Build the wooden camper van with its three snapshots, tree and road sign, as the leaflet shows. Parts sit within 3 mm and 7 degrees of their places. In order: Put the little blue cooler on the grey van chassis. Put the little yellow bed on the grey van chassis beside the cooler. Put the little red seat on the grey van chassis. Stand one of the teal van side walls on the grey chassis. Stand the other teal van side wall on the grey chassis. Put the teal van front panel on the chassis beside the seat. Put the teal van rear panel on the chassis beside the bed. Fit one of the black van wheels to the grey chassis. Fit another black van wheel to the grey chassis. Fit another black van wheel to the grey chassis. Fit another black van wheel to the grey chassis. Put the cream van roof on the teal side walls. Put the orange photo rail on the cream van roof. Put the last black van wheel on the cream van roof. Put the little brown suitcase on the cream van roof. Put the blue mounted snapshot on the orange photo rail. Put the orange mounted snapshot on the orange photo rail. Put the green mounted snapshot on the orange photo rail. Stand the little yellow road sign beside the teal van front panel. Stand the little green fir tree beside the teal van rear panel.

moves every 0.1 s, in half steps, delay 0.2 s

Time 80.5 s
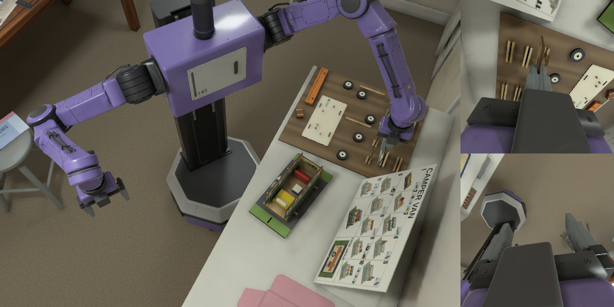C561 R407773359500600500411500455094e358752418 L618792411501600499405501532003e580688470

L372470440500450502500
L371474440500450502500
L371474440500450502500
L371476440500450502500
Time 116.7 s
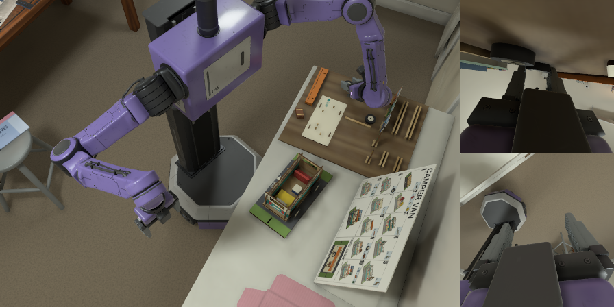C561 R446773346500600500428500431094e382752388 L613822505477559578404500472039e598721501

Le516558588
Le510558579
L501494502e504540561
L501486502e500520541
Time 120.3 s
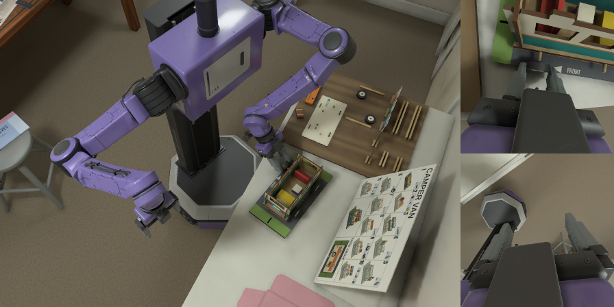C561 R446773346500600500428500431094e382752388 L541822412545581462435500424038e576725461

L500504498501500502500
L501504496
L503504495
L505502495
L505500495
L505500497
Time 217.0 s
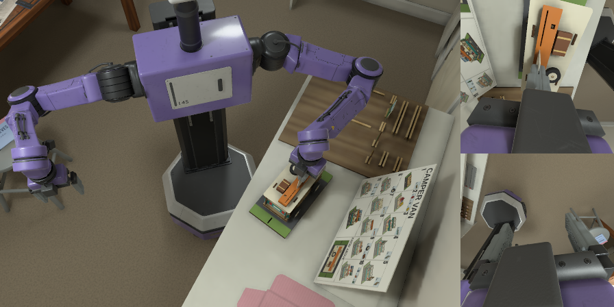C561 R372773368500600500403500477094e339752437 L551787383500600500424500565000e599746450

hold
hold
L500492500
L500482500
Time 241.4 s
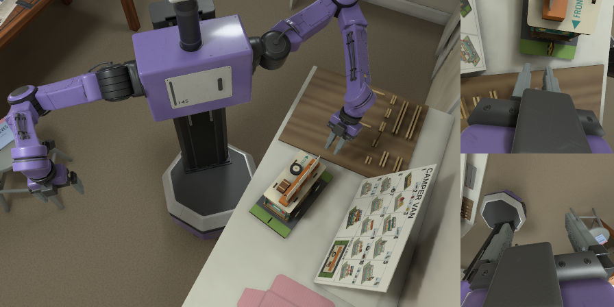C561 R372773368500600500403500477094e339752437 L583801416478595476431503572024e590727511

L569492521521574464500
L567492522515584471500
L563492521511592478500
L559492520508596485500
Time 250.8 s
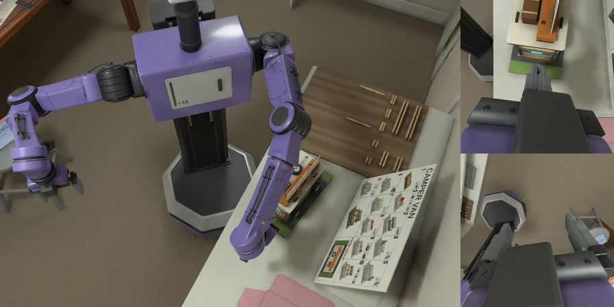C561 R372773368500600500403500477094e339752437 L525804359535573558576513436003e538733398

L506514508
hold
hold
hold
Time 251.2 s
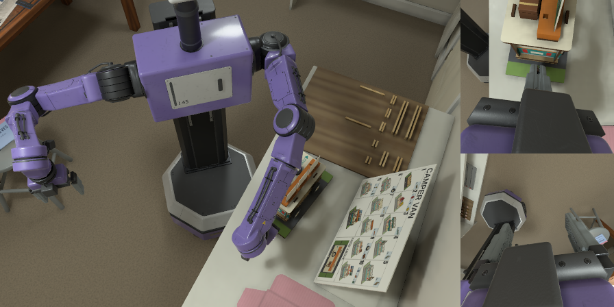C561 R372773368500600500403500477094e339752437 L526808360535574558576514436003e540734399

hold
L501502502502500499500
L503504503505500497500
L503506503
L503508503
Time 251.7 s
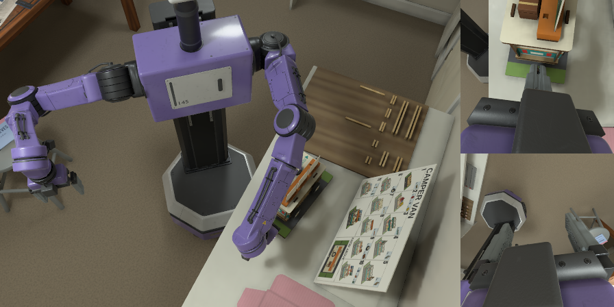C561 R372773368500600500403500477094e339752437 L526808361535573558576514436003e539734398

L502506500
L502506500
hold
L502506499
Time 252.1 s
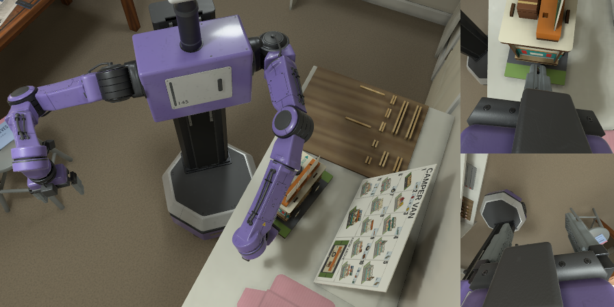C561 R372773368500600500403500477094e339752437 L527809361536572559576514437003e539736398

L503506497
hold
L499506498495502495500
L494506499490502489500
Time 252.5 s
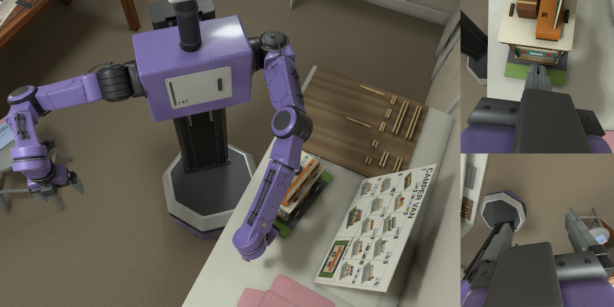C561 R372773368500600500403500477094e339752437 L527809361536572560576515437003e538736398

L493506502484502490500
L492506506479500493500
L496504509475500500500e547466509
L499506512472500504500e560466515
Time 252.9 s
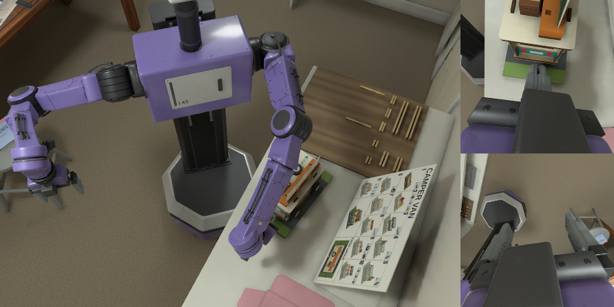C561 R372773368500600500403500477094e339752436 L526810361540573555576507435003e539734398

L503508513477500509500
L505512512483500510500
L506514510
L506518508
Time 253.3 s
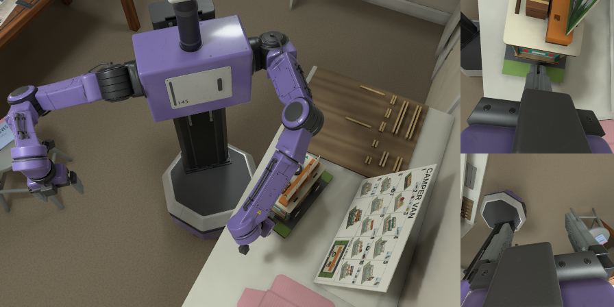C561 R372773368500600500403500477094e339752437 L526810363539581544576499434003e547729400

L505518505499498504500
hold
hold
hold
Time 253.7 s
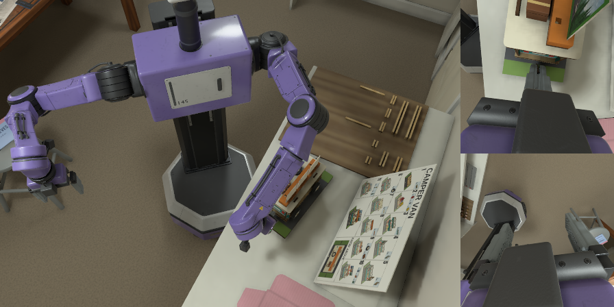C561 R372773368500600500403500478094e339752437 L526810363538582543576499435003e549728401

L505516503503500503500
L506514501508500502500
L506508499514500501500
L505502497520500501500
L505494495526500502500
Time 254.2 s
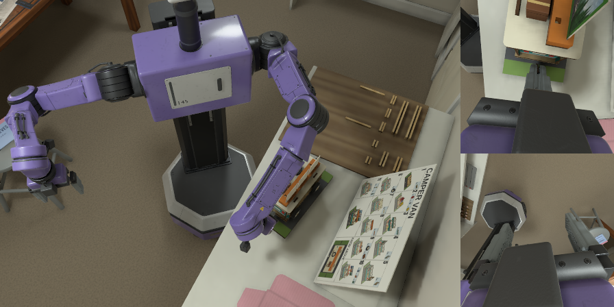C561 R372773368500600500403500478094e339752437 L526810363537582544576500435003e548728401

L506488493527500500500
L504486493522502501500
L501488494516502500500
L499492496
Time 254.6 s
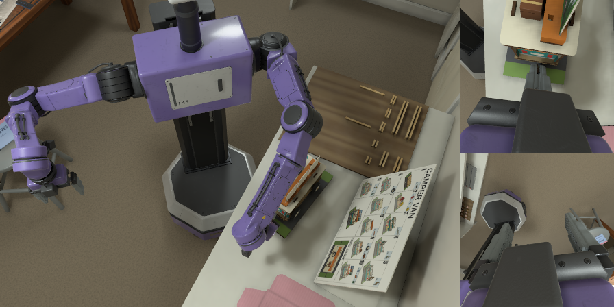C561 R373773368500600500403500477094e339752436 L527809362536575555576510436003e542733399

hold
hold
hold
hold
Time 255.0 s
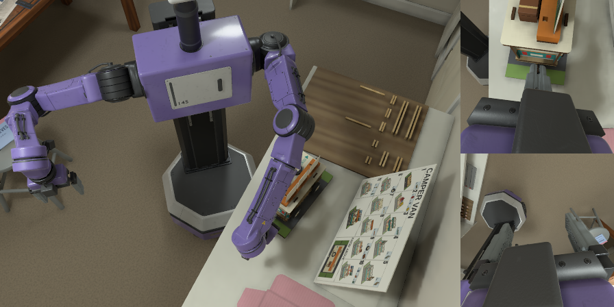C561 R372773368500600500403500477094e339752436 L527807361537572559576514436003e539734398

L500504500494496507500
L500508500489494512500
L502510500489494512500
L502510500
L502508500
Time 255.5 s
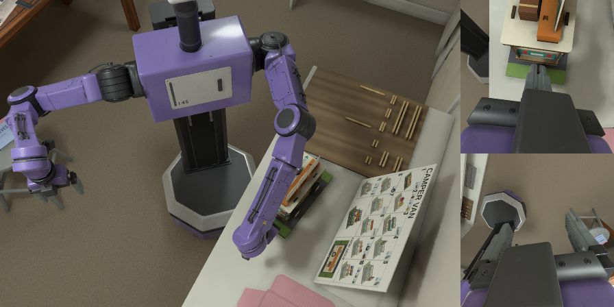C561 R372773368500600500403500477094e339752436 L526808361533575557576514437003e543733399

L500508500
hold
L500504498
L502504499
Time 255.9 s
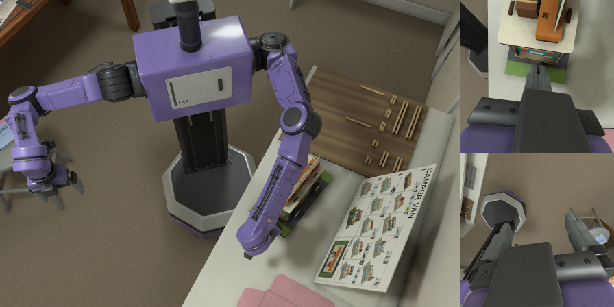C561 R372773368500600500403500477094e339752436 L527809361531577556577515437003e544733399

L501506496498500500500
L497504497495502497500
L492502500490502491500
L491502504484502490500
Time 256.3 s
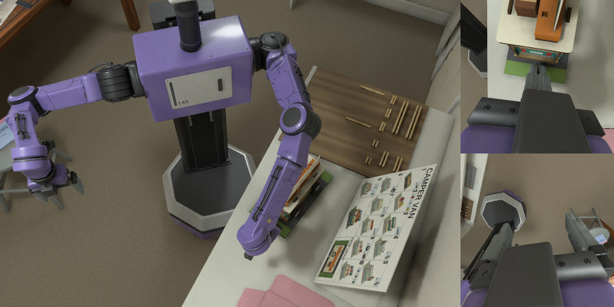C561 R372773368500600500403500477094e339752437 L527810361531577556577515437003e544734399

L492502506479500493500
L498504510475500500500
L501506513474500506500
L503508513477500509500
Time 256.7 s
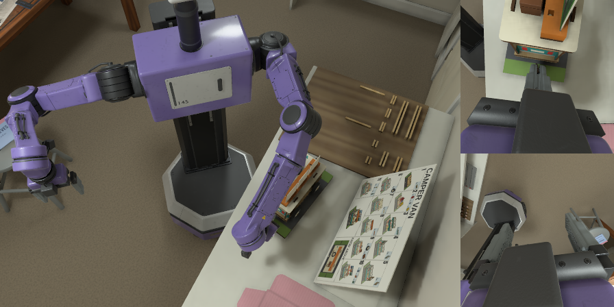C561 R372773368500600500403500477094e339752436 L526810361536579549576505436003e546730400

L505510512483500510500
L506514510
L506518508
hold
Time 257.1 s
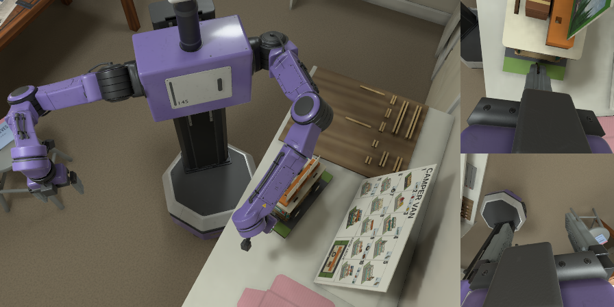C561 R372773368500600500403500477094e339752437 L526810363533586538576500435003e553726403

hold
hold
hold
L505516503503498503500
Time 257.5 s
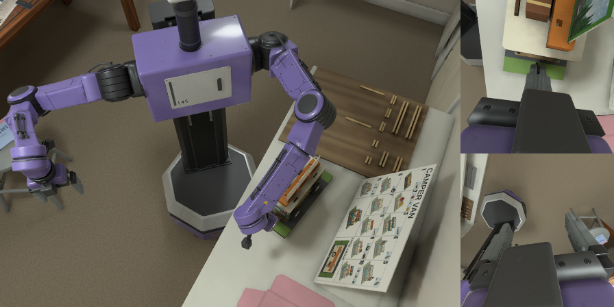C561 R372773368500600500403500478094e339752437 L526810363532587537576500435003e553726403

L505514503508498502500
L506508499516500502500
L505502497522500501500
L506496493526500502500
L506490493529500501500
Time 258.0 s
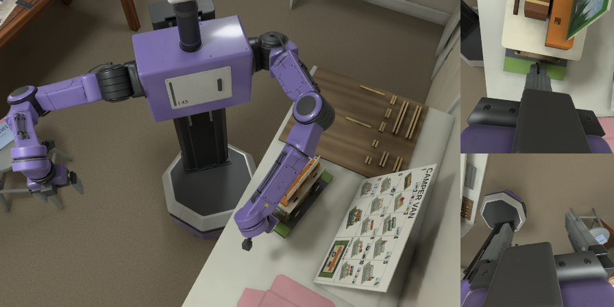C561 R372773368500600500403500478094e339752437 L526810362531585543576504436003e551727402

L504486493523500499500
L501486494516500500500
hold
L500496498
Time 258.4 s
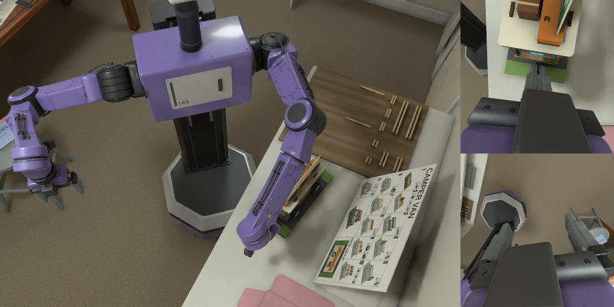C561 R372773368500600500403500477094e339752436 L527808361531578554577513437003e545731400

hold
hold
L500500500
hold
hold
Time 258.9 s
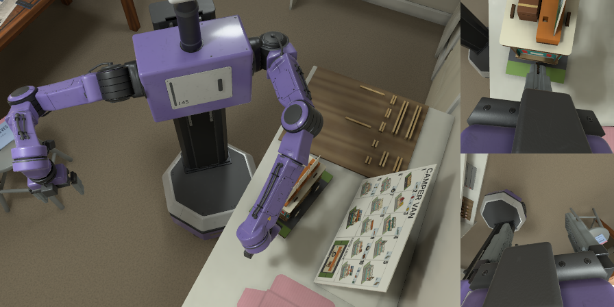C561 R372773368500600500403500477094e339752436 L527808361531578555576514437003e544731400

L500504500497500503500
L500508500492500506500
L500512500
L500510500495500505500
L500508500
L500506500
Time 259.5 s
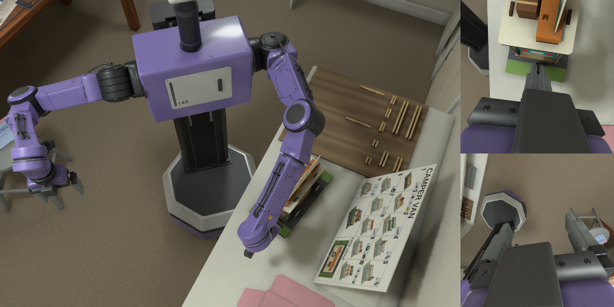C561 R372773368500600500403500477094e339752436 L527809361529580553576514437003e547731400

L500506500
L502504499
L502504499
L500502498
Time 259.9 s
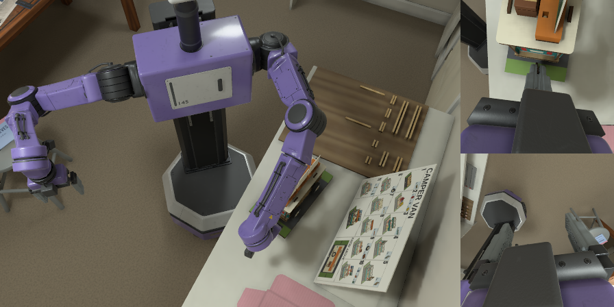C561 R372773368500600500403500477094e339752436 L527810361529580552576514437003e547731400

L497502497495500495500
L492500500490500491500
L491502502484500490500e509486504
L492502506479500495500e527480509
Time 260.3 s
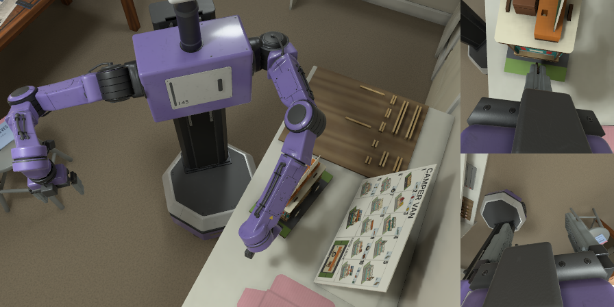C561 R372773368500600500403500477094e339752436 L527810361529580552576513436003e546731400

L498504510475500500500e544476515
L501506513474500506500e553472519
L503508513477500509500e554478521
L505510512484500508500e547488520
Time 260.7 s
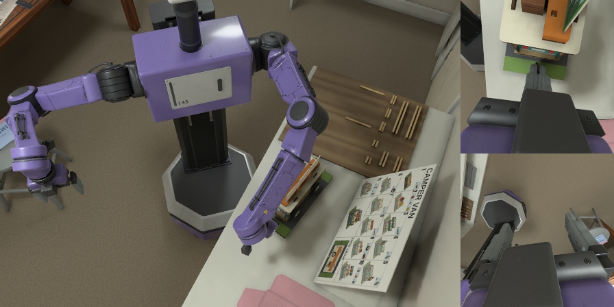C561 R372773368500600500403500477094e339752436 L525810362533585542576503435003e551727402

L506514510
L506516508497500505500
L504518507
L505518505
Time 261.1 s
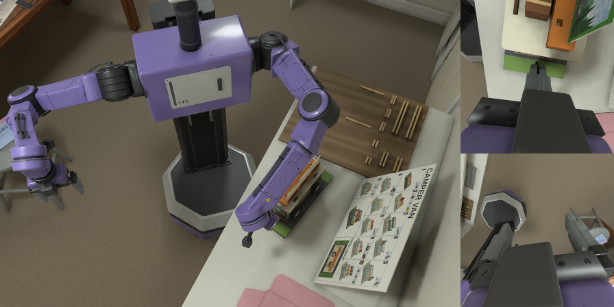C561 R372773368500600500403500478094e339752437 L526810363530589534576499435003e557725404

hold
hold
L505516503504498501500
L505514503508500502500
L506508499516500502500
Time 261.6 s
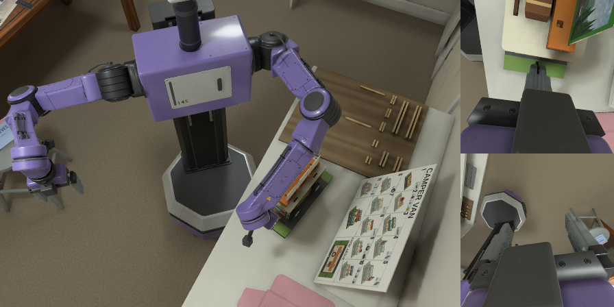C561 R372773368500600500403500477094e339752437 L526810363529590533576500435003e557725404

L507502498522500501500
L505494495527500500500
L506488493529500499500
L502486492525500500500
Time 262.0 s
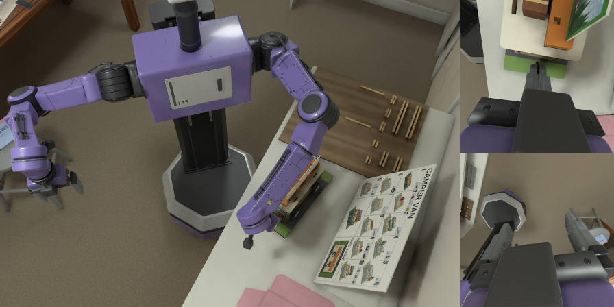C561 R372773368500600500403500477094e339752436 L526810362528587540576505435003e554728403

L500488492516500500500
L499494496510500500500
L500496498
hold
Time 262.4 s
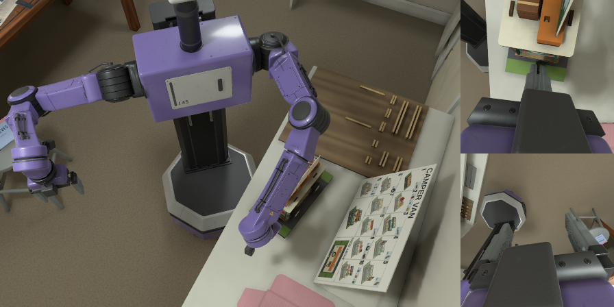C561 R372773368500600500403500477094e339752436 L526808361528581551576513437003e548730401

hold
hold
L500504500495500505500
L500508500490498508500
L500510500490498508500
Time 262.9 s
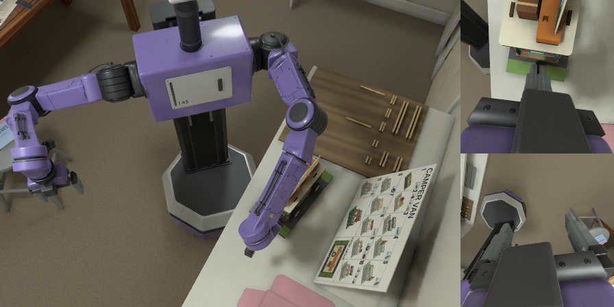C561 R372773368500600500403500477094e339752436 L526808361528581552576514437003e548730400

L500510500492498506500
L500508500
L500508500
hold
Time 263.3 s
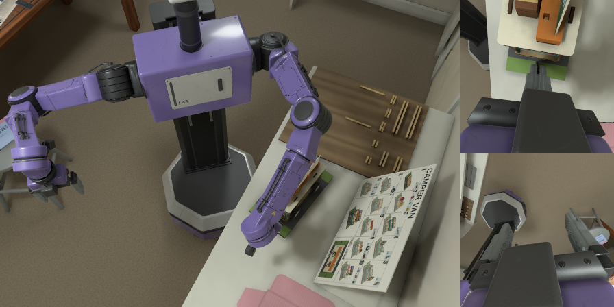C561 R372773368500600500403500477094e339752437 L526809361524584548576514437003e551730401

L502504499
L503504497
hold
L497504497495500495500
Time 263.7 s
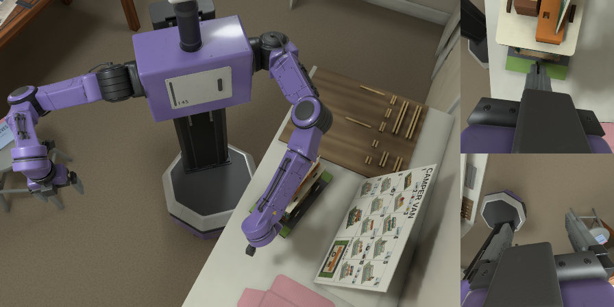C561 R372773368500600500403500477094e339752437 L526809361524584548576514437003e551730401

L492502500490502489500
L491502504484502490500
L492502506479502493500
L498502510477500501500
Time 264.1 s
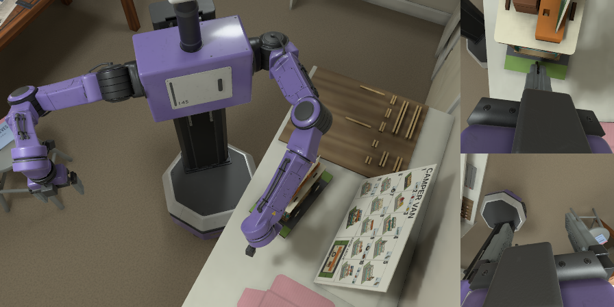C561 R372773368500600500403500477094e339752436 L526810361526584547576512436003e551730401

L501504513474500504500
L503504513478500507500
L505506512484500508500
L504506507
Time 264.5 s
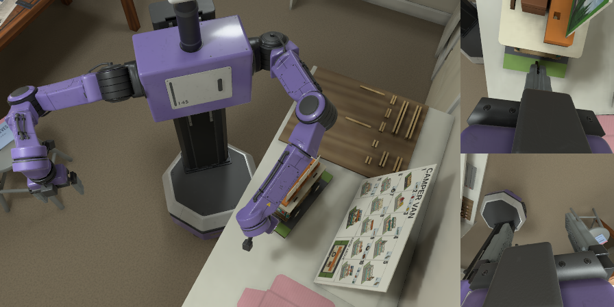C561 R372773368500600500403500477094e339752436 L525811362528590535576502435003e557725404

L503508505
hold
hold
hold
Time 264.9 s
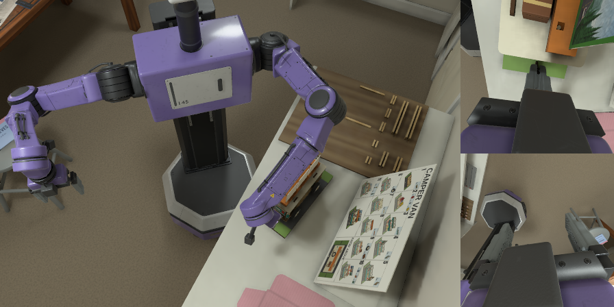C561 R372773368500600500403500477094e339752437 L526811363525592529576500435003e560725406

L501504502500500500512
hold
hold
hold
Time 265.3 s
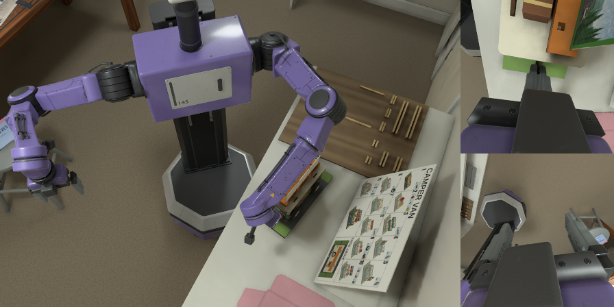C561 R372773368500600500403500477094e339752437 L526812364525592529576500435015e561725406

hold
L499494498
L495486495e500500500
L492470490
L487454487500500502500
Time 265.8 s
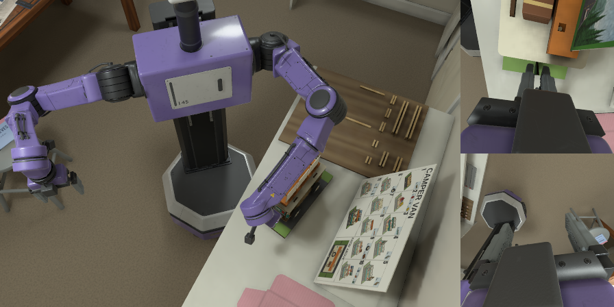C561 R372773368500600500403500477094e339752436 L526811363525592529576500435015e560725406

L482434481497500503500
L477418476492500506500
L474404471487500509500
L473396469485500513500
